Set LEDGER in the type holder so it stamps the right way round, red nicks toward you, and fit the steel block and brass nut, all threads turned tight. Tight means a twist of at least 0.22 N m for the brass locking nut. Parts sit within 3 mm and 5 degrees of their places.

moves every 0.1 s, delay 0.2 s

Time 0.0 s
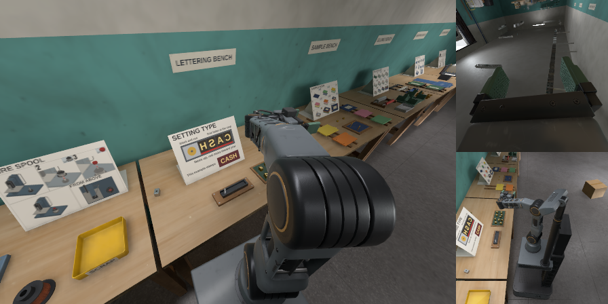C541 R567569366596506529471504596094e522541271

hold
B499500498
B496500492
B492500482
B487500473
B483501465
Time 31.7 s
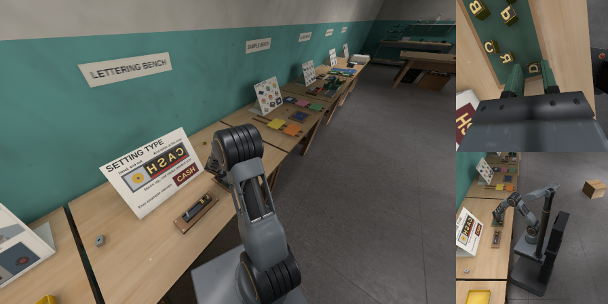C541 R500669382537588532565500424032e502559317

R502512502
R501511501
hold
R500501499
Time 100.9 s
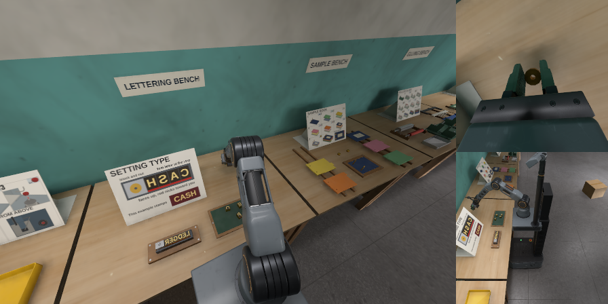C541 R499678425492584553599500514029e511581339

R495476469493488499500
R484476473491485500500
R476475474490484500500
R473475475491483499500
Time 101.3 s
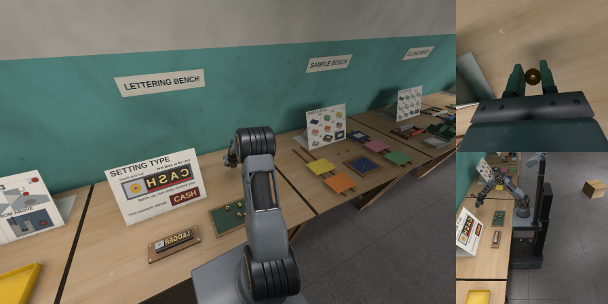C541 R500668410487588546597500526029e514566328

R472476476491483499500
R471477475490483499500
R471478474490483499500
R472479474491483500500
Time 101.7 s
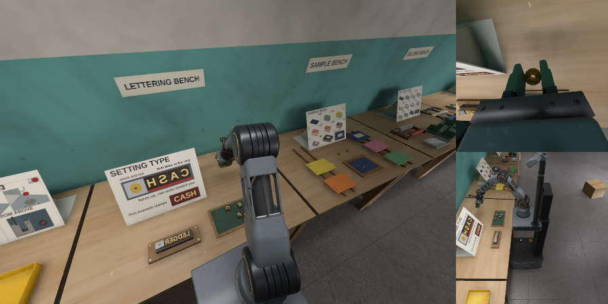C541 R490658401480593532589504546029e513559320

R472481473492483500500
R471482471493482501500
R472484471494482501500
R473487470494482501500
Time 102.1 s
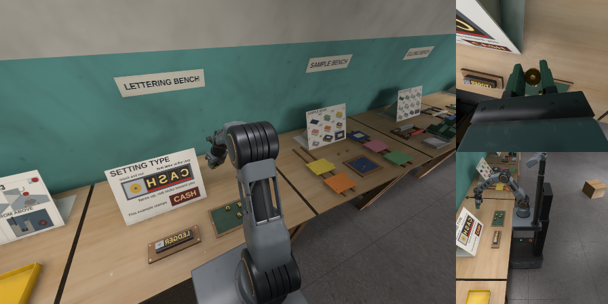C541 R476648387475596511572511568029e510555314

R473488469494482501500
R473490468494482501500
R474492468494482501500
R475494469495482502500
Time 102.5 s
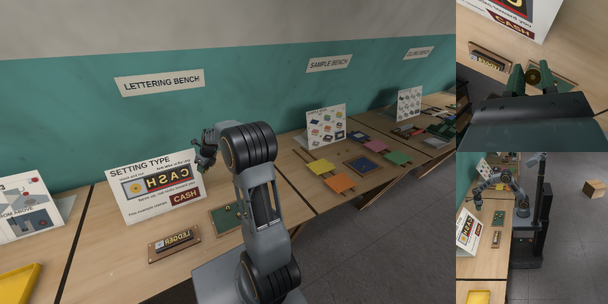C541 R466643375473596498554517582029e507552309

R476495468496482503500
R477497468498482504500
R478499468499482505500
R479501468500482505500
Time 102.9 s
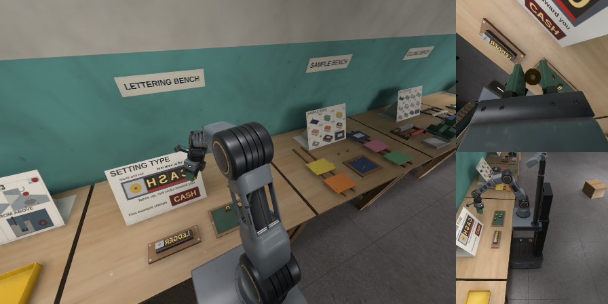C541 R453640359473595482526525593029e503551305

R479502467500482505500
R480504468500483506500
R481507468500483506500
R482509468500482506500
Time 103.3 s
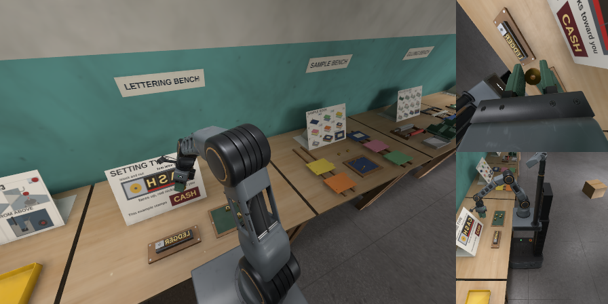C541 R445640347472593476501525597029e501550300

R483511469501483506500
R484513470501484507500
R485514470502483508500
R486515471503484508500
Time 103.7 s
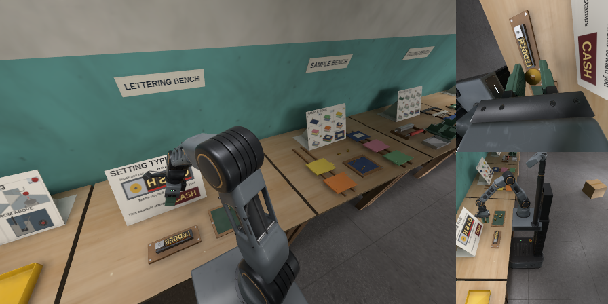C541 R436645331471590468469523592029e497550298

R487516472503484509500
R487518471503484509500
R487520471503484508500
R488519473502485508500
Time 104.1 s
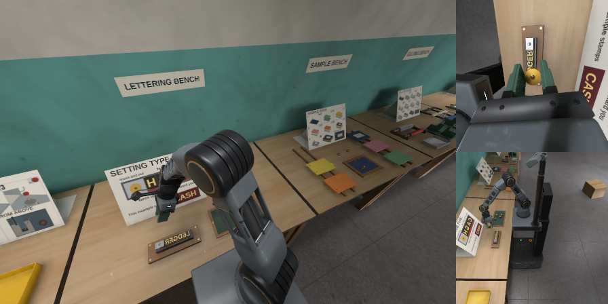C541 R430651320468588465447514584029e493551296

R490520476502485508500
R492520482502489506500
R495522487501493504500
R497525493
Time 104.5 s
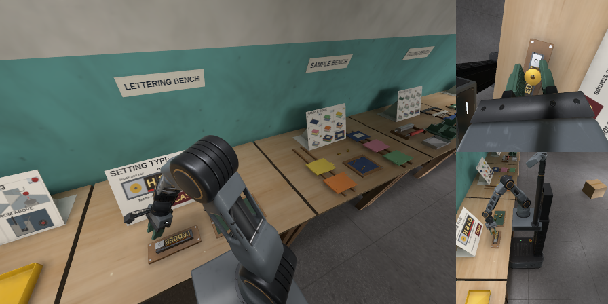C541 R424662306467585460426502567029e486554295

R499527497500499501500
R500523499
R501516500
R501508500
